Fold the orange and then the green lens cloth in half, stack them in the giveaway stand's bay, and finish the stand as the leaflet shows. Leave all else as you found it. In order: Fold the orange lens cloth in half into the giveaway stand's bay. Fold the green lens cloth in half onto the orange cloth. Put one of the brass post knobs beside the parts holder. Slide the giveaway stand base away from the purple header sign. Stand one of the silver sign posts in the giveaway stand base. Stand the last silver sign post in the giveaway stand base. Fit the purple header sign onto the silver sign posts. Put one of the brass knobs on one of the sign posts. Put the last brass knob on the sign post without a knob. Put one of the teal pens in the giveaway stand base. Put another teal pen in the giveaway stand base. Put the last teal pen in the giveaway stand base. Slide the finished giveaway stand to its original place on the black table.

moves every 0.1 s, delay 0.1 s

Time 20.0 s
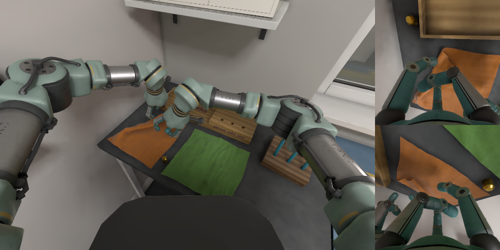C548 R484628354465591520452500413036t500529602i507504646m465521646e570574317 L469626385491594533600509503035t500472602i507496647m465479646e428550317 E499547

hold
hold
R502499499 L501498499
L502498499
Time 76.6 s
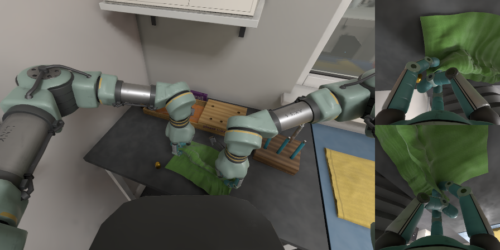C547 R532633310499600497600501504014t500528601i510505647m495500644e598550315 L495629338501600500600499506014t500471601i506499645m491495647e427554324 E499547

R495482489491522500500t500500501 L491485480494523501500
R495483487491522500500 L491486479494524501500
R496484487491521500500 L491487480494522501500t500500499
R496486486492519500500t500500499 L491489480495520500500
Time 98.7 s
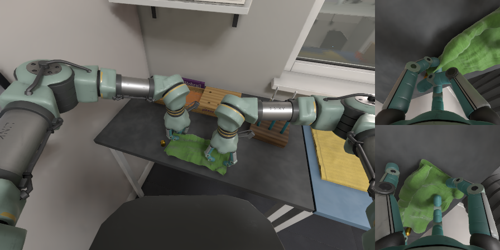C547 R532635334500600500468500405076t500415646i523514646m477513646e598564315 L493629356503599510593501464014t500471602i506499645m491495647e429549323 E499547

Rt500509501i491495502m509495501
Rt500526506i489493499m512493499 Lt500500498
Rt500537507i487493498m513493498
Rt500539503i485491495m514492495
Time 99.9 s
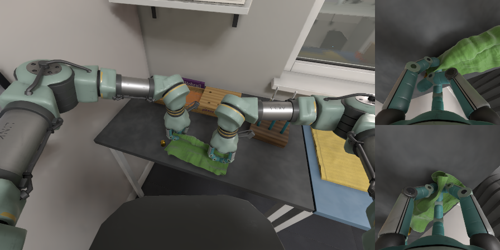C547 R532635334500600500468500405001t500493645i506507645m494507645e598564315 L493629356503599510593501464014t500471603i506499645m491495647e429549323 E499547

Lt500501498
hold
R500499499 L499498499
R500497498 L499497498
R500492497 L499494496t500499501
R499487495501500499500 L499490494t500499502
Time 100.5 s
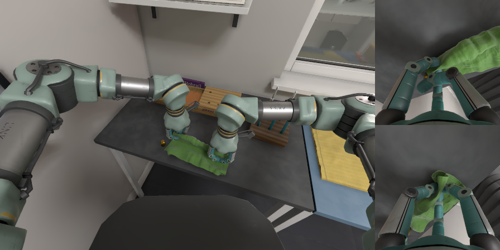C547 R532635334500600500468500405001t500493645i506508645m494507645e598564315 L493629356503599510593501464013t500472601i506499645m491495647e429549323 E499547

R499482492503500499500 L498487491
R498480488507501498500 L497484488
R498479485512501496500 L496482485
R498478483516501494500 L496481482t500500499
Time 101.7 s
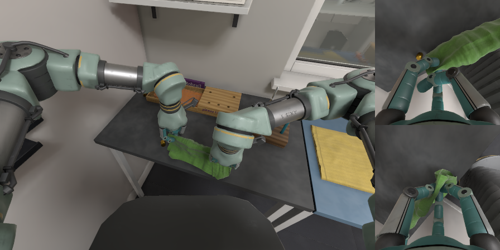C547 R531619323510595529469531410001t500493645i506508645m494507645e593551318 L490616343502600503593500462014t500472602i506499645m491495647e423540321 E499547

L499496494
R500497497 Lt500500499
Lt500501498
hold
hold
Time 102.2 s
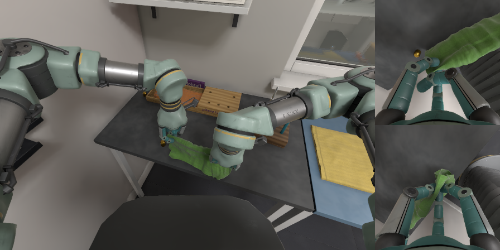C547 R531618322510595529469531410001t500493645i506508645m494507645e592550319 L490615342500600500592500461014t500472601i506499645m491495647e424539321 E499547

hold
R500496500 L500496500t500500501
R500494500498500501500 L500493500t500499502
R500490501497500501500 L500490501
R500489501495500502500 L500489500
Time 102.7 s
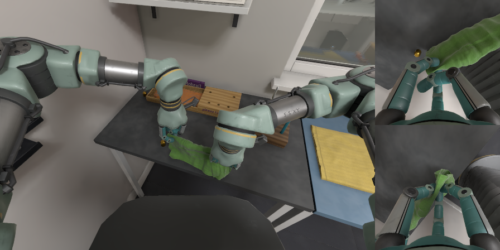C547 R531617322510596528469530410001t500493645i506508645m494507645e593550318 L490614342500600500592500461014t500472602i506499645m491495647e424538321 E499547

R501487502495500502500 L500488501
R501487502495500502500 L500487501t500500499
R501488502496500501500 L501488501t500501498
R500490502496500501500 L501490501
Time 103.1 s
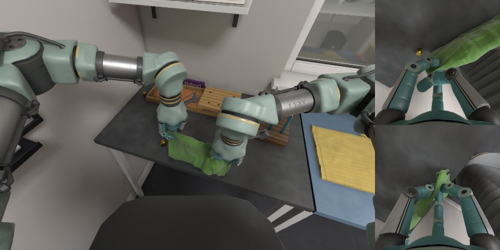C547 R531613323508597522468524408001t500493645i506508646m494507645e595548317 L490610342500600500592500461014t500471602i506499645m491495647e424536321 E499547

L500493500
R499494500
Lt500500501
Lt500499502
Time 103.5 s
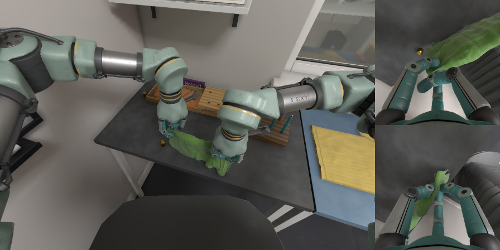C547 R532612323507598519468521407002t500493646i507508646m494507645e597548316 L490608343500600500592500461013t500472601i506499645m491495647e424534320 E499547

hold
hold
hold
Lt500500499
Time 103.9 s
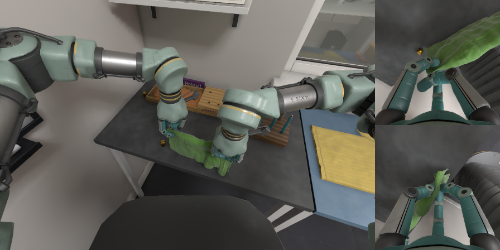C547 R532612323507598519468521408002t500493646i507508646m494507645e597548316 L490608343500600500592500461014t500471603i506499645m491495647e424534320 E499547

Lt500501498
hold
hold
hold
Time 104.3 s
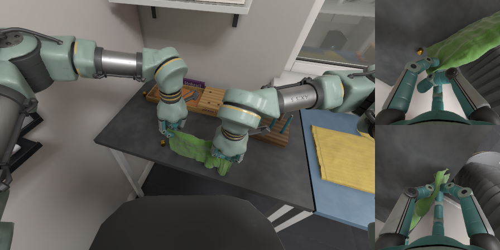C547 R532612323507598519468521408002t500493646i507508646m494507645e597548316 L490608343500600500592500461013t500472601i506499645m491495647e424534320 E499547

Lt500500501
Lt500499502
hold
hold
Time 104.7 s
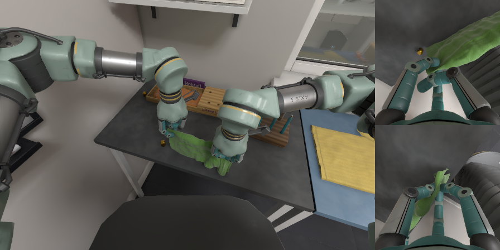C547 R532612323507598519468521408002t500493646i507508646m494507645e597548316 L490608343500600500592500461014t500472602i506499645m491495647e424534320 E499547

hold
Lt500500499
Lt500501498
R499496499
R499495499 L499497498
R499493498 L499495498
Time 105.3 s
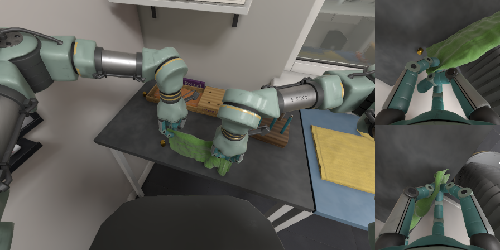C547 R532612323507598519468521408002t500493646i507508646m494507645e597548316 L490608343500600500592500461013t500472601i506499645m491495647e424534320 E499547

R499492497 L499493497t500500501
R499491497 L499493497t500499502
R499491497 L499493497
hold
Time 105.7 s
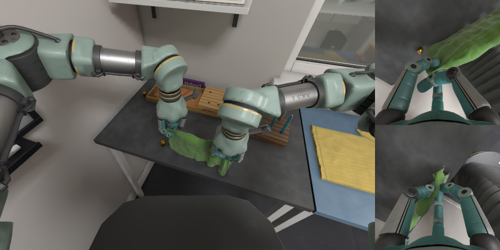C547 R531610323507598519468521408002t500493646i507508646m494507645e596547316 L490607342500600500592500461014t500472602i506499645m491495647e424533320 E499547

L499496498
Lt500500499
Lt500501498
R499495499
hold
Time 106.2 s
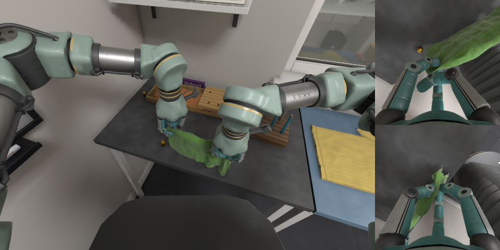C547 R531610323507598519468521408002t500493646i507508646m494508645e596546316 L490606342500600500592500461014t500472601i506499645m491495647e424533320 E499547

hold
R499494498 L499498498t500500501
R498493497 L499496497t500499502
R498491496 L499494496
R498490496 L499493496
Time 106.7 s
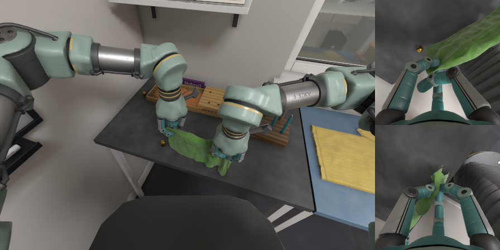C547 R531609322507598519468521408002t500493646i507508646m494508645e596546316 L490605342500600500592500461014t500472602i506499645m491495647e424532320 E499547

R499490496 L499493496
R499491496 L499494496t500500499
L499495497t500501498
hold
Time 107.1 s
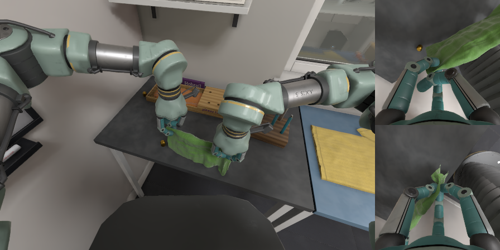C547 R531608322507598519468521408002t500493646i507508646m494508645e596545316 L489604341500600500592500461014t500471602i506499645m491495647e423531319 E499547

hold
hold
Lt500500501
Lt500499502
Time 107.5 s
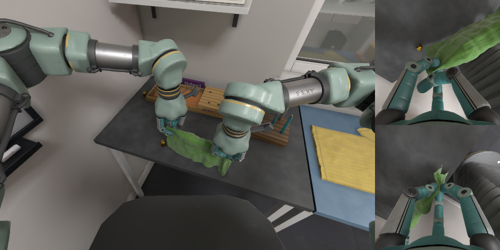C547 R531607321507598520468521408001t500493646i507508646m494508645e596544316 L489603341500600500592500461013t500472601i506499645m491495647e423531319 E499547

hold
hold
hold
Lt500500499
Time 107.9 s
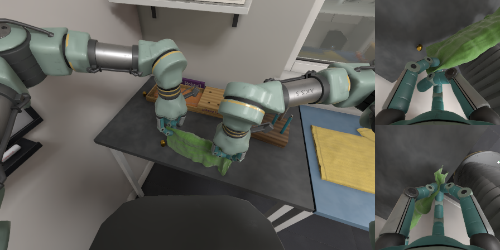C547 R531607321507598519468521408001t500493646i507508646m494508645e596544316 L489603341500600500592500461014t500471602i506499645m491495647e423531319 E499547

Lt500501498
R499497497 L499499497
R498497494 L498499494
R496498488499500500500 L497500488
R495498483 L496500483t500500501
R494499479498500501500 L495500479t500499502
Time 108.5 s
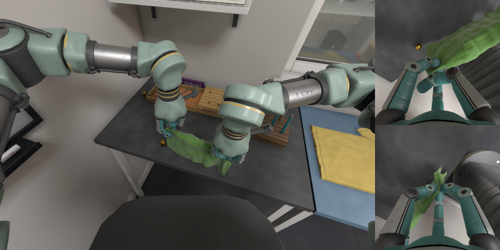C547 R531607319507598519468520407001t500493646i507508646m494507645e595544317 L489604339500600500592500461013t500472601i506499645m491495647e423531319 E499547

R493499477498500501500 L494501478
R493501477497500501500 L494502477
R493501477496500501500 L494504477e491508499
R493503478494500502500 L494506477t500500499
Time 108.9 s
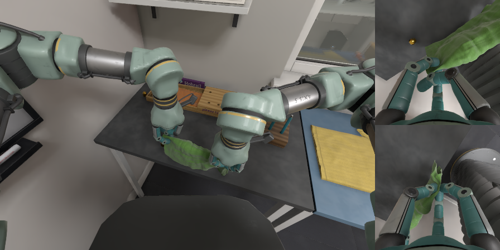C547 R529608313506598517468518407001t500493646i507508646m494507645e593546318 L487605332500600500592500461014t500471603i506499645m491495647e420531318 E499547

R493504478493500502500 L494508478t500501498
R493506479493500503500 L494509478
R494508479493500503500 L494510479
R495509480492500503500 L494510480499500500500
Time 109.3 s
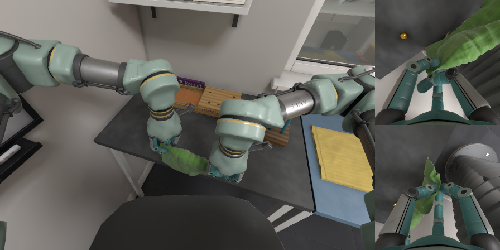C547 R526610306503600509467510406001t500493646i507507646m494507645e591550319 L486608325500600500592500461013t500472601i506499645m491495647e417534318 E499547

R495510481492500502500 L495511481498500501500t500500501
R495510482492500503500 L495512482497500501500t500499502
R495511483492500503500 L496513483497500501500
R496511485492500503500 L496512485497500501500
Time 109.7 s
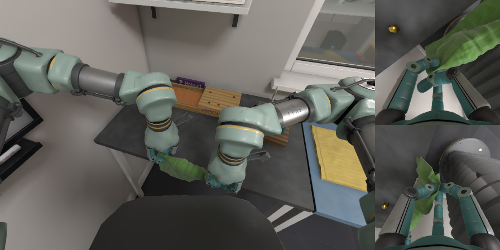C547 R525615300500600501467501406001t500492646i507507646m494507645e591556319 L484612319500600498592500461014t500472602i506499645m491495647e416537318 E499547

R497511486492500502500 L497512486497500501500
R497511488493500502500 L497512488497500501500t500500499
R498511488494500502500 L498512489497500501500t500501498
R498511490495500502500 L498511491497500501500
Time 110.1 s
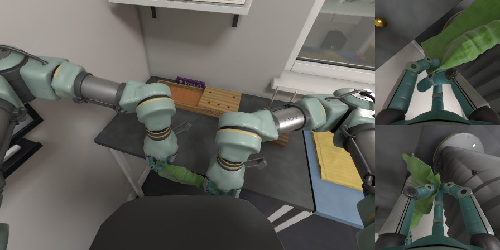C547 R524619296497600492467492406002t500492646i507506646m494506645e592562318 L483616315499600494592499461014t500471602i506499645m491495647e416540318 E499547

R499510490496500501500 L498510491497500501500
R499508492497500501500 L498508493
R499506493497500501500 L499506494498500501500t500500501
Lt500499502
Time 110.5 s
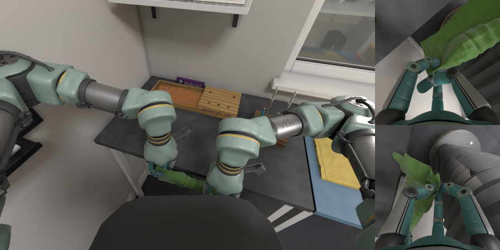C547 R523622294496599488467487406002t500492646i507506646m494506645e593567316 L482620313498600491592499461013t500472601i506499645m491495647e416543319 E499547

R499500496499500500500
hold
hold
Lt500500499
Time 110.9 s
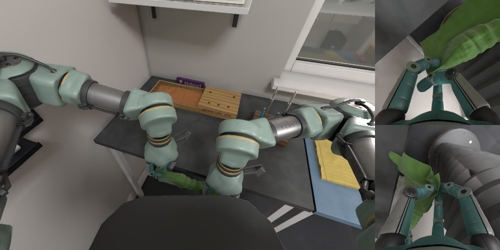C547 R523623293495599487467486406002t500491646i507506646m494506645e593568316 L482620312497599490592499461014t500471603i506499645m491495647e416544319 E499547

R500499498 Lt500501498
hold
R500499497499500500500 L499499498
R499500496498500500500 L499500497
R499501494497500501500 L498502495499500500500t500500501
R498503493496500501500 L498504494497500501500t500499502
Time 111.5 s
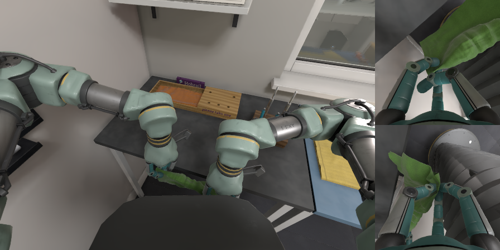C547 R523623293495599487467486407002t500491646i507506646m494506645e594568316 L482620312497599490592499461013t500472601i506499645m491495647e416544319 E499547

R498504491496500502500 L498504493
R498504491496500501500 L498504493497500501500
R498503492496500501500 L498503493
Lt500501499
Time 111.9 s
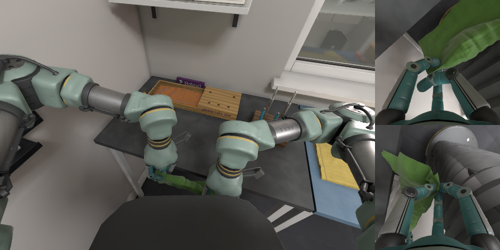C547 R523625291494598483467482407001t500490647i507505645m495505645e594571315 L482622310496599488592499461014t500471603i506499645m491495647e417545319 E499547

L499500497499500500500t500501498
hold
R500498496
hold
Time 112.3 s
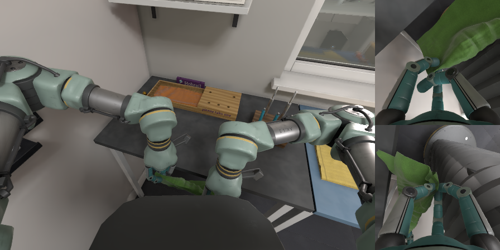C547 R523626291493598481467480408001t500489647i506504645m495505644e595572315 L482623309496599486592498461013t500472601i506499645m491495647e416546319 E499547

Lt500500501
R499500495 L500500498t500499502
R499502495499499500500 L499502497
R499505494498499501500 L499505496499500500500
R499506493497499501500 L499507495
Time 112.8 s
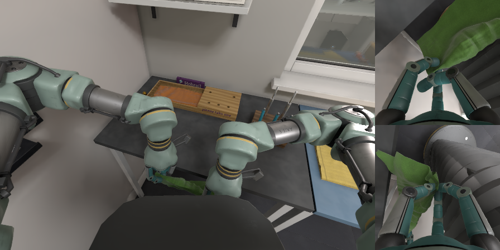C547 R523626290493598481467480408001t500489647i506504645m495505644e595572314 L482623309496599486592498461014t500471602i506499645m491495647e417546319 E499547

R500508493497500501500 L499508495499500501500t500501499
R500508492497500500500 L500508495499500501500t500501498
R500509492497500500500 L500508495498500501500
R499509492497500501500 L499508495
